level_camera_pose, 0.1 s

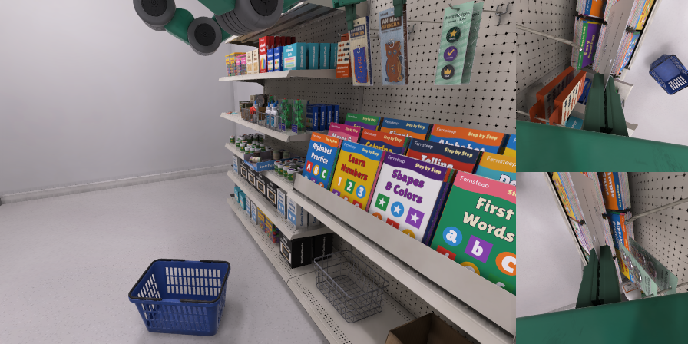R 420 -160 920, 18 98 7, 92 -20 35, 0. L 346 -160 1122, 18 98 7, -92 19 -35, 0. Base. Camera 1137, -1 30 95, 100 3 0
R605460480518598507592480535000 L586460530518598507408519465000 B500500500

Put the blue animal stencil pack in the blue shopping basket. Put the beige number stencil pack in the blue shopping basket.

R598461477524597509590474535000 L579461528523597509410525465000
